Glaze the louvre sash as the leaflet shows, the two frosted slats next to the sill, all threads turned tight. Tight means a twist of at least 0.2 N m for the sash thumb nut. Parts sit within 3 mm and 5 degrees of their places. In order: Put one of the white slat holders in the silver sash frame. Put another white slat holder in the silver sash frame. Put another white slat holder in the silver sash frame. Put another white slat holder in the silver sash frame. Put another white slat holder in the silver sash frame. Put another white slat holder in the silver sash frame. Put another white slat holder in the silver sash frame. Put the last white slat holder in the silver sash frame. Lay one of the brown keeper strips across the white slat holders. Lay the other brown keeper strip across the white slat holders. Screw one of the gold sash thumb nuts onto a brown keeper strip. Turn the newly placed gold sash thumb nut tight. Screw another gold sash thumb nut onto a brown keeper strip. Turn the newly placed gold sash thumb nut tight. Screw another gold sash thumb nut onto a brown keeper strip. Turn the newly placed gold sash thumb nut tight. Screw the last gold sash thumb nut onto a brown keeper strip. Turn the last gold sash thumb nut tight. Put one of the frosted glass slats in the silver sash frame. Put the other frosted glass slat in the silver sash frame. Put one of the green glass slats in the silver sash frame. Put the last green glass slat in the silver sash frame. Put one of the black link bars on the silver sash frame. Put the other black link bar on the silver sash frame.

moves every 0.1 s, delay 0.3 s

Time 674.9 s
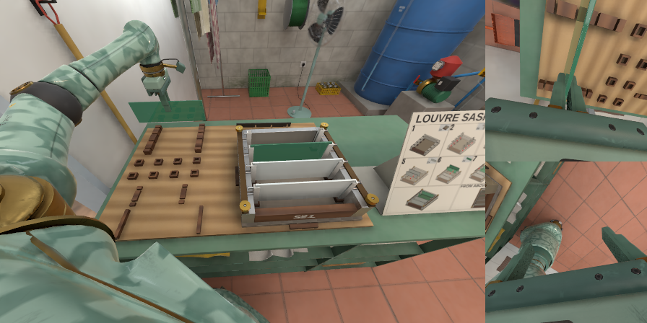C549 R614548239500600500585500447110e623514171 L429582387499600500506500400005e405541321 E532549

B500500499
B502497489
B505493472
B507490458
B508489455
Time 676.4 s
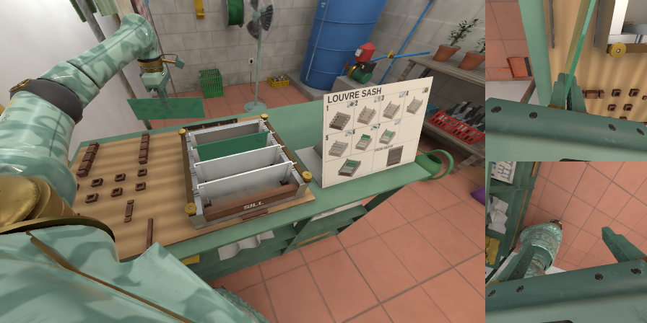C549 R614548239499600500585500447110e622514173 L429581387499600500506500400005e402541319 E531549

B508494466
B510492456
B510492457
B508494468
hold
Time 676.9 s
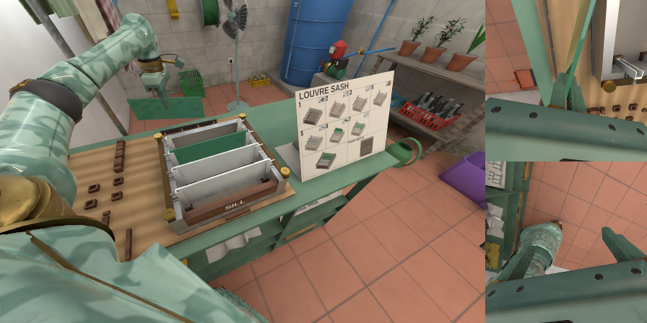C549 R614547239500600499585500447110e623514172 L429581387499600499506500400005e402541319 E532549

hold
hold
hold
hold
hold
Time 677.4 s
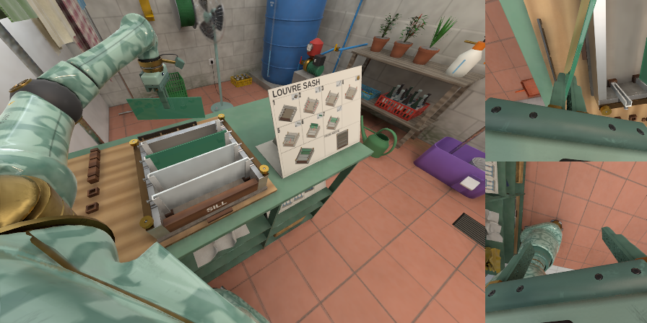C549 R614547239500600500585500447110e623514171 L429581387499600500506500400005e405541321 E532549

hold
L504496493500497500500
L511492484500493500500
L520485472500487500500
L527482462499481500500
